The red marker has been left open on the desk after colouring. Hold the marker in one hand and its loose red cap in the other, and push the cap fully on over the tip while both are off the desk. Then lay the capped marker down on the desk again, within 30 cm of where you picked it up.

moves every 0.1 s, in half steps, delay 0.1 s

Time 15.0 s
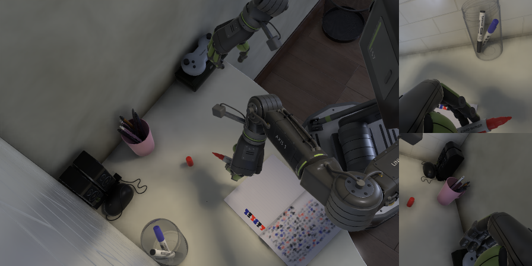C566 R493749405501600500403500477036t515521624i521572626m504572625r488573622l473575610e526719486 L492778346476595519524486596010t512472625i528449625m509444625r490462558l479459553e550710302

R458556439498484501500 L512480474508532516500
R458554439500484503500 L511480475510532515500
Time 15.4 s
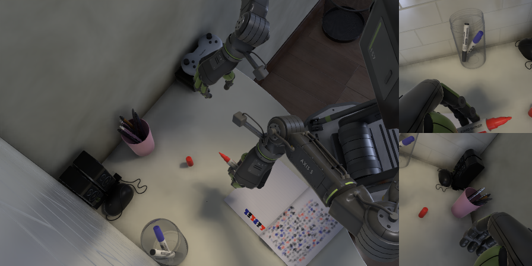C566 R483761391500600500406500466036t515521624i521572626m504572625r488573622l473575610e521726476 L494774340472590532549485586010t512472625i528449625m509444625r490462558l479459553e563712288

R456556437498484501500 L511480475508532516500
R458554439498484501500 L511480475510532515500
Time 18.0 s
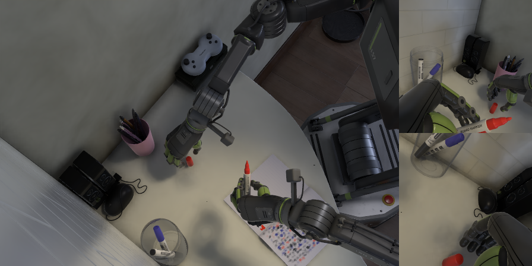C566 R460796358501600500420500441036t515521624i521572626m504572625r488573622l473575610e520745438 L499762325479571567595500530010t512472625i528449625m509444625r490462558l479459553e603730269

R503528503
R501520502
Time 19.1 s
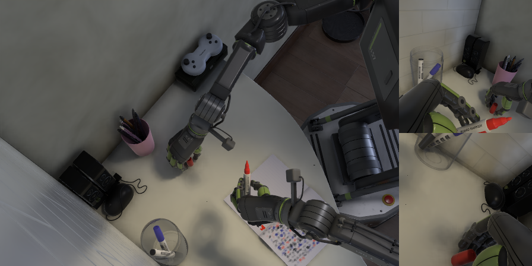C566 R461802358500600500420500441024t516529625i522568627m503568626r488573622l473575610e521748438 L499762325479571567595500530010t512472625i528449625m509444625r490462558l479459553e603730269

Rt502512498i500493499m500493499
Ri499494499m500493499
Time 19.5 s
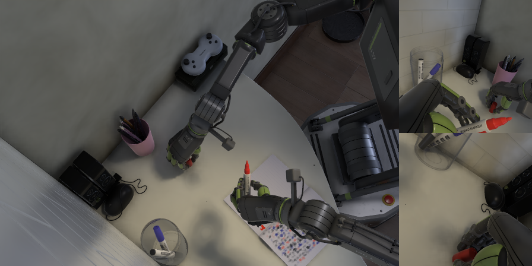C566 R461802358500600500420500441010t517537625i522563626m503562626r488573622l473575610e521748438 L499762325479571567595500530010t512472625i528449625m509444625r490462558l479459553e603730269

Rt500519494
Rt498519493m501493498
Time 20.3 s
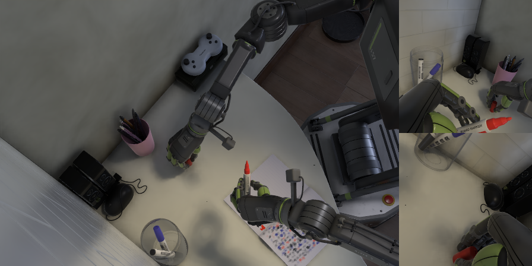C566 R461801358500600500420500441009t515540625i522563627m504564627r488573622l473575610e521748438 L499763325479571567595500530010t512472625i528449625m509444625r490462558l479459553e603730269

R506438511493504498500
R514430520485506494500
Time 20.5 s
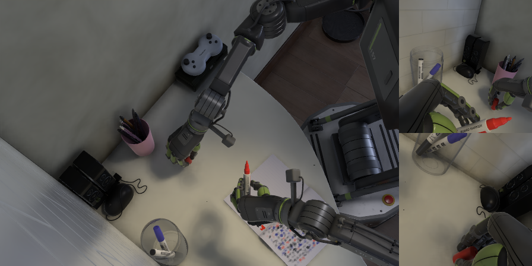C566 R461795358501600499419500441009t515540625i522563627m504564627r488573622l473575610e520746439 L499763325479571567595500530010t512472625i528449625m509444625r490462558l479459553e603730269

R523428528478508489500
R527428532473512486500
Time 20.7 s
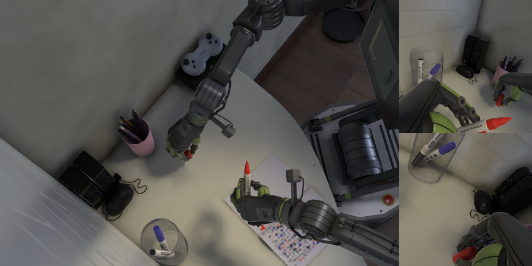C566 R463788361503600492418498443009t515540625i522563627m504564627r488573622l473575610e519743444 L499762325479571567595500530010t512472625i528449625m509444625r490462558l479459553e603730269

R528430534472514484500 L501498504
R529430536472512484500 L499500511
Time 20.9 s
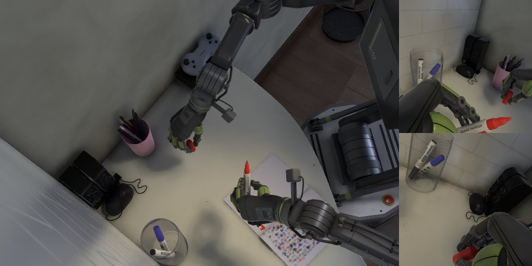C566 R466780364508598481415497448009t515540625i522563627m504564627r488573622l473575610e518741452 L499762325479571567595500530010t512472625i528449625m509444625r490462558l479459553e603730269

R531430534472512484500 L497500521
R529430536470512483500 L492502535
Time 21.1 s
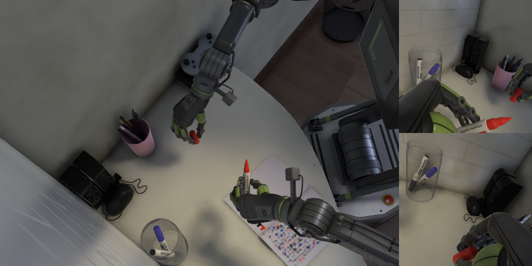C566 R469772367512595471412496452009t515540625i522563627m504564627r488573622l473575610e518740460 L498763327479571567595500530010t512472625i528449625m509444625r490462558l479459553e602730269

R529430536470512483500 L488504549
R530430537470514486500 L484506557
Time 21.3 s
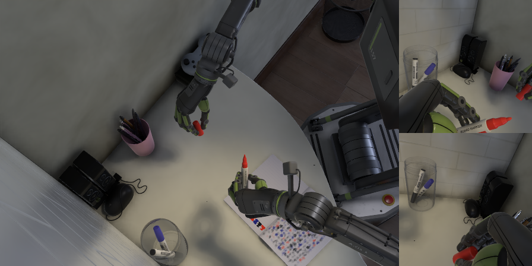C566 R473765370516590459410497457009t515540625i522563627m504564627r488573622l473575610e519740467 L497763331479571567595500530010t512472625i528449625m509444625r490462558l479459553e600729269

R531432534470514486500e513510554 L481504559
R531436531472512484500 L483504561
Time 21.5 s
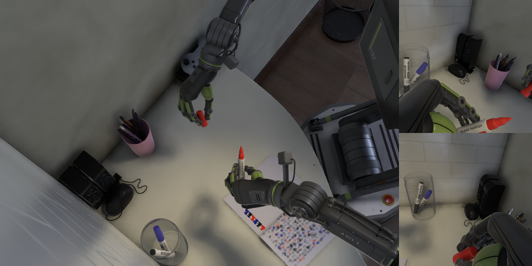C566 R476757374518584449407497462009t515540625i522563627m504564627r488573622l473575610e520740474 L495764337479571567595500530010t512472625i528449625m509444625r490462558l479459553e595727270

R528442528475510485500 L484506560e447482518
R524462517481508490500 L484506557e448482519
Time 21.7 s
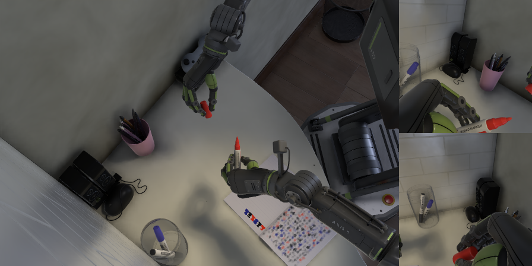C566 R479750377520577439406498467009t515540625i522563627m504564627r488573622l473575610e521741479 L493765344479571568595500530010t512472625i528449625m509444625r490462558l479459553e589725272

R520484502486504493500 L486504553
R512498493492502496500 L490502539500498500500
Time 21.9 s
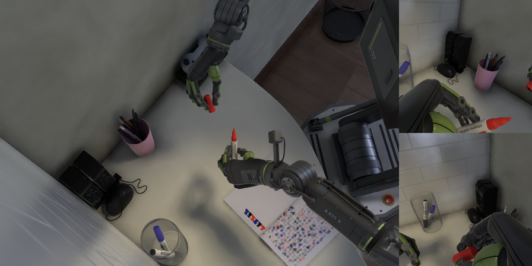C566 R482747378521572434405500469009t515540625i522563627m504564627r488573622l473575610e523741483 L491766350479571568596500530010t512472625i528449625m509444625r490462558l479459553e583723274

R506504492 L493500524
R505506493 L497500513
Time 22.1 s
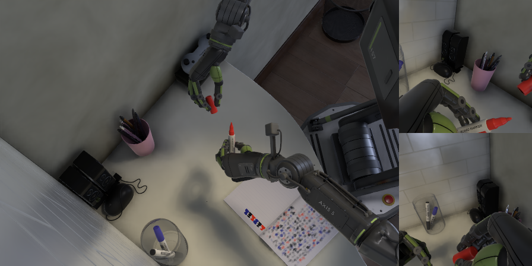C566 R482747377521570432405500470009t515540625i522563627m504564627r488573622l473575610e523742483 L490766354479571568595500530010t512472625i528449625m509444625r490462558l479459553e579723275

L501498504
hold
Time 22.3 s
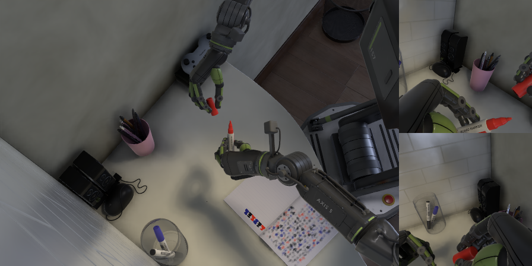C566 R483748376521570432405500470009t515540625i522563627m504564627r488573622l473575610e523743483 L489766355478570568595500530010t512472625i528449625m509444625r490462558l479459553e578723276

hold
R508498501501504504500
R519500498500510510500
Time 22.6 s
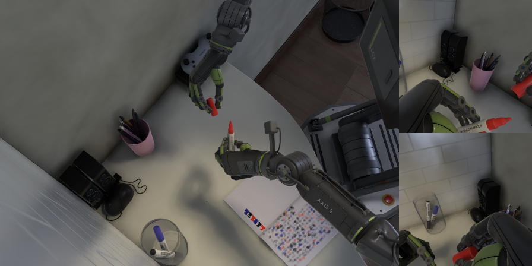C566 R483748376521570432405500470009t515540625i522563627m504564627r488573622l473575610e523743483 L489766355478570568595500530010t512472625i528449625m509444625r490462558l479459553e578723276

R532502495500514516500
R538502492498518520500
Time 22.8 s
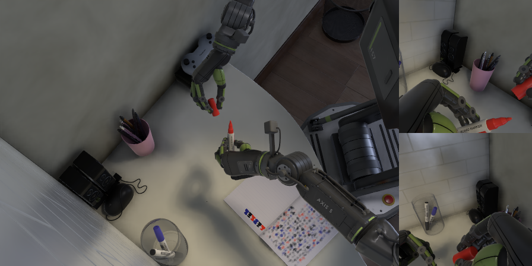C566 R484748375516571432404497473009t515540625i522563627m504564627r488573622l473575610e523743483 L489766355478570568595500530010t512472625i528449625m509444625r490462558l479459553e578723276

R541502493498518520500
R541502490498518520500
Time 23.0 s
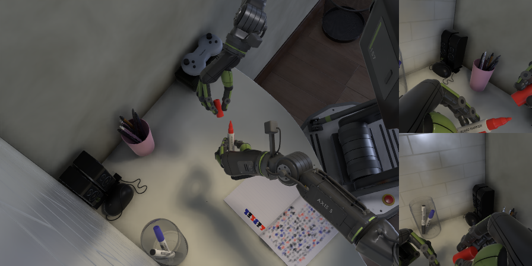C566 R488749374507572431403490480009t515540625i522563627m504564627r488573622l473575610e523743484 L489766355478570568595500530010t512472625i528449625m509444625r490462558l479459553e578723276

R533506486498514517500
R523508487499510511500
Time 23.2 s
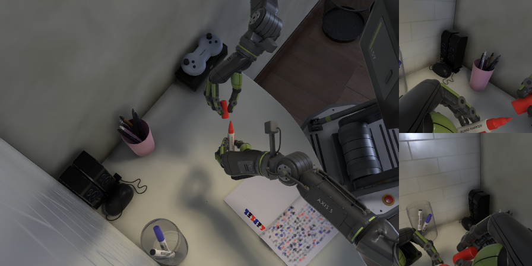C566 R492749373496572430402482487009t515540625i522563627m504564627r488573622l473575610e523744483 L489766355478570568595500530010t512472625i528449625m509444625r490462558l479459553e578723276

R511514485499506506500
R504516483
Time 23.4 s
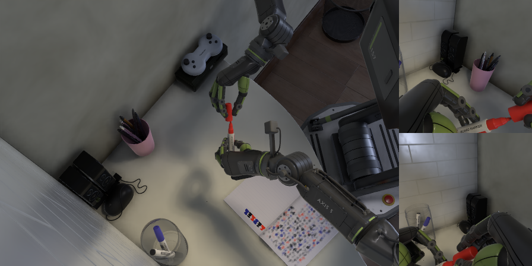C566 R494750372490571430403478491009t515540625i522563627m504564627r488573622l473575610e522746481 L489766354478570568595500530010t512472625i528449625m509444625r490462558l479459553e578723276

R501514486
R501508492
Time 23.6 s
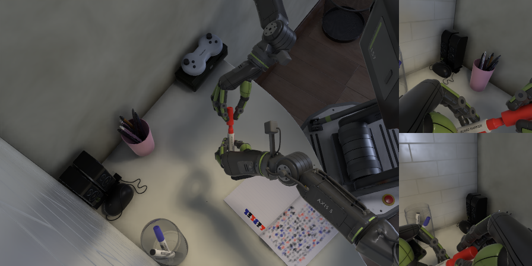C566 R494752370489571430403477492009t515540625i522563627m504564627r488573622l473575610e522747479 L489766354478570568595500530010t512472625i528449625m509444625r490462558l479459553e578723276

R500504497
hold
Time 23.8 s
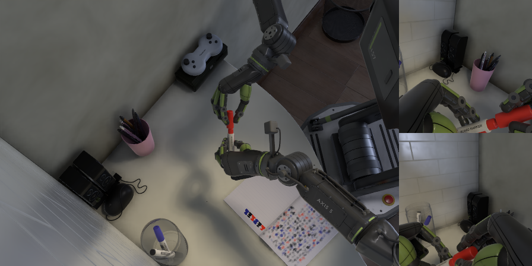C566 R494753368489571430403477492009t515540625i522563627m504564627r488573622l473575610e522748478 L489766354478570568595500530010t512472625i528449625m509444625r490462558l479459553e578723276

R503498503
hold
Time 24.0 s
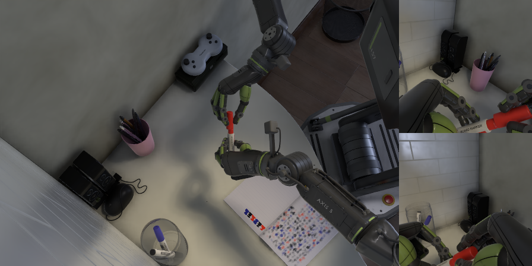C566 R494754368489571430403477492009t515540625i522563627m504564627r488573622l473575610e522748478 L489766355478570568595500530010t512472625i528449625m509444625r490462558l479459553e578723276

hold
R504498502
R504500502
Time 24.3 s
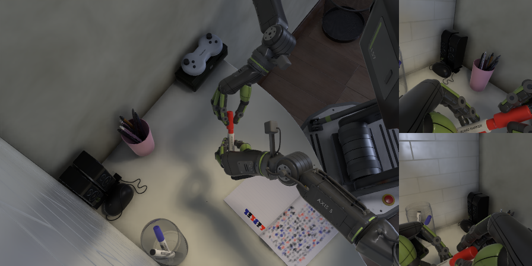C566 R494754368489571430403477492009t515540625i522563627m504564627r488573622l473575610e522748478 L489766355478570568595500530010t512472625i528449625m509444625r490462558l479459553e578723276

R503502500
R502502499
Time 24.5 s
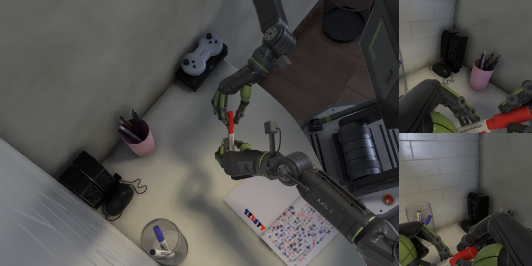C566 R494754368489571430403477492009t515540625i522563627m504564627r488573622l473575610e522748478 L489766355478570568595500530010t512472625i528449625m509444625r490462558l479459553e578723276

R503502497
R503502497
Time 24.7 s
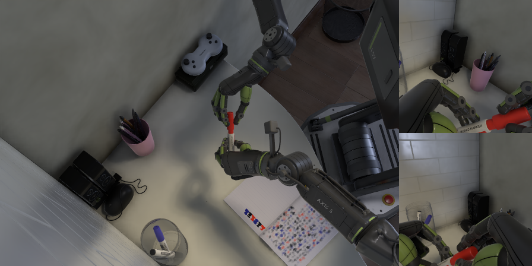C566 R494754368489571430403477492009t515540625i522563627m504564627r488573622l473575610e522749477 L489766355478570568595500530010t512472625i528449625m509444625r490462558l479459553e578723276

R503502497
R500504497
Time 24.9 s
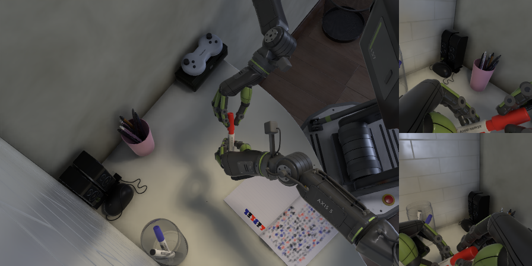C566 R494755367489571430403477492009t514540625i522563627m504564627r488573622l473575610e522749477 L489766354478571568595500531010t511471625i528450625m509444625r490462558l479459553e578723276

hold
hold
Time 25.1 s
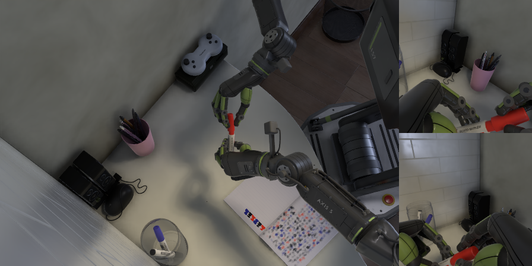C566 R494755367489571430403477492009t514540625i522563627m504564627r488573622l473575610e522749477 L489766354478571567595500531009t510471625i528450625m509444625r490462558l479459553e578723276

hold
R501496504
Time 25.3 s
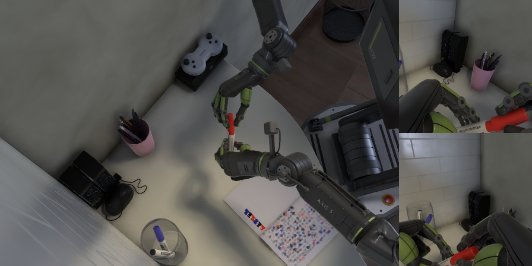C566 R494755367489571430403477492009t514540625i522563627m504564627r488573622l473575610e522749477 L489766354478571567595500531009t510471625i528450625m509444625r490462558l479459553e578723276

R502492506
R501490507
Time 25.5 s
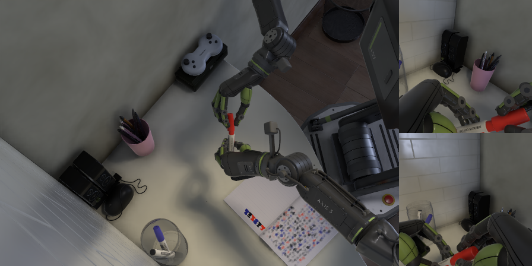C566 R494755367489571430403477492009t514540625i522563627m504564627r488573622l473575610e522749477 L489766354478570568595500531009t510471625i528450625m509444625r490462558l479459553e578723276

R501492507
R502494506
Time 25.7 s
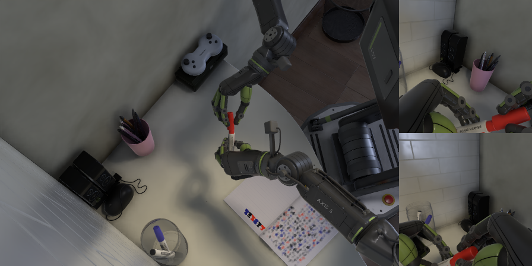C566 R494754368489571430403477492009t514540625i522563627m504564627r488573622l473575610e522749477 L489766355478570568595500530009t511471625i528450625m509444625r490462558l479459553e578723276

hold
hold
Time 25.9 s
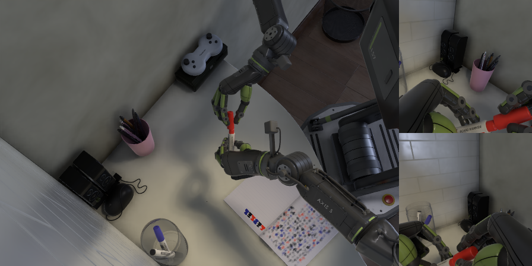C566 R494754368489571430403477492009t514540625i522563627m504564627r488573622l473575610e522748478 L489766355478570568595500530009t511471625i528450625m509444625r490462558l479459553e578723276

hold
R504498502500502503500
R504498502501504504500
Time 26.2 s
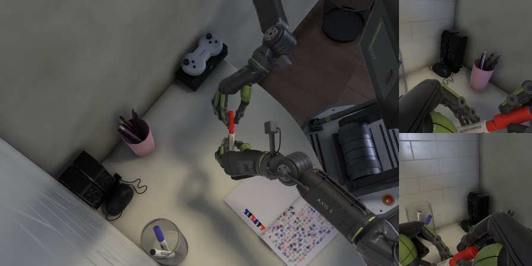C566 R494754368489571430403477492009t514540625i522563627m504564627r488573622l473575610e522748478 L489766355478570568595500530009t511471625i528450625m509444625r490462558l479459553e578723276

R507498499502506506500
R507498499504506507500
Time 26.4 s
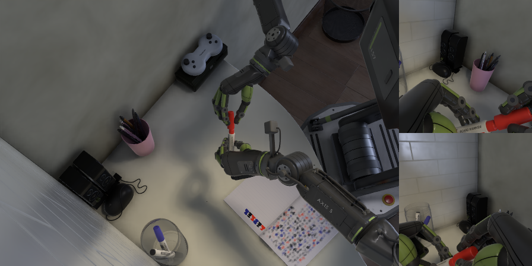C566 R494754368486571431403475494009t514540625i522563627m504564627r488573622l473575610e522748477 L489766355478570568595500530009t511471625i528450625m509444625r490462558l479459553e578723276

R506498501502506506500
R504496502501504504500
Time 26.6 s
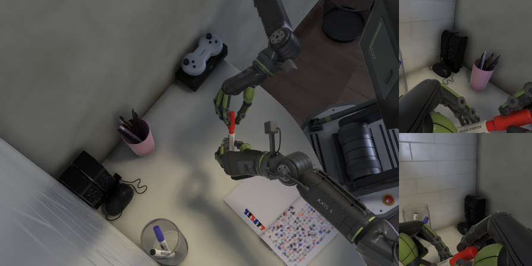C566 R495754368483572432404473495009t514540625i522563627m504564627r488573622l473575610e521748476 L489766354478570568595500530009t511471625i528450625m509444625r490462558l479459553e578723276

R504496502
R504498502
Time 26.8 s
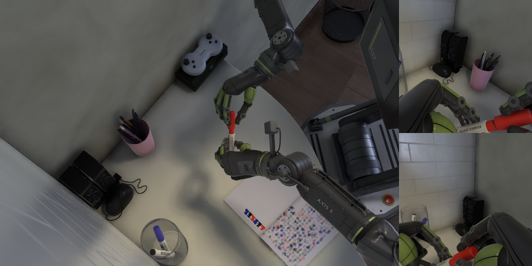C566 R495754368481572433404471497009t514540625i522563627m504564627r488573622l473575610e521748475 L489766354478570568595500530009t511471625i528450625m509444625r490462558l479459553e578723276

hold
hold
hold
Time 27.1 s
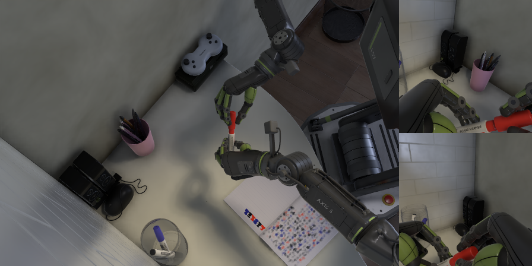C566 R495754368481572433404471497009t514540625i522563627m504564627r488573622l473575610e521748475 L489766355478570568595500530009t511471625i528450625m509444625r490462558l479459553e578723276

R501500502
R502500499
R502500499
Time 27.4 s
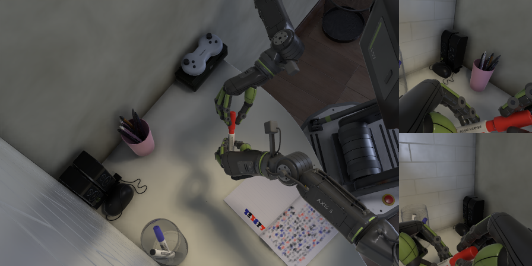C566 R495754368481572433404471497009t514540625i522563627m504564627r488573622l473575610e521748475 L489766355478570568595500530009t511471625i528450625m509444625r490462558l479459553e578723276

R502500499
R502502499
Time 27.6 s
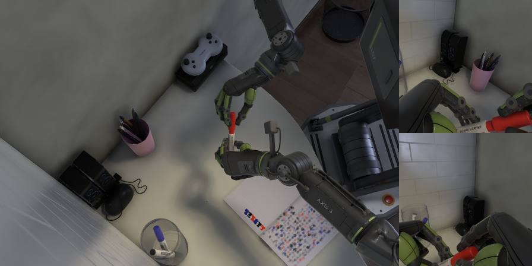C566 R495754367481572433404471497009t514540625i522563627m504564627r488573622l473575610e521748474 L489766355478570568595500530009t511471625i528450625m509444625r490462558l479459553e578723276

R502502499
R502504499
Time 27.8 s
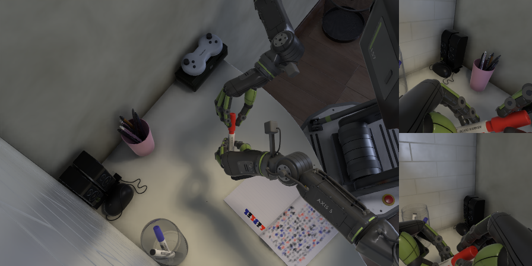C566 R495755367481572433404471497009t514540625i522563627m504564627r488573622l473575610e521749474 L489766354478570568595500530009t510471625i528450625m509444625r490462558l479459553e578723276

R500504497
hold
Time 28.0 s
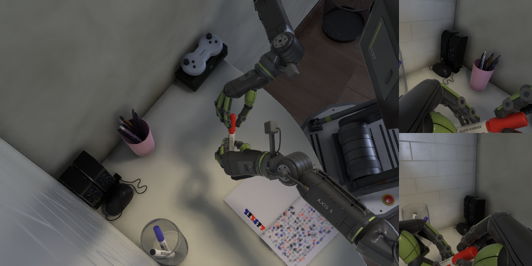C566 R495755366481572433404471497009t514540625i522563627m504564627r488573622l473575610e521749474 L489766355478570568595500530009t511471625i528450625m509444625r490462558l479459553e578723276

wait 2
R500500500
R500504497
